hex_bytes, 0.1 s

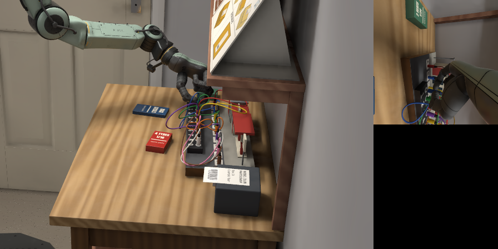R 82 790 1793, 23 64 -73, 95 0 30, 0, tips 23 42 129, 28 65 132, 8 54 77, -13 51 69. Camera 866, 2 44 90, 100 -5 0

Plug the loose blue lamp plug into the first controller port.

8037F780A800800800FFF8048147F380A7E87EA800800800800800800
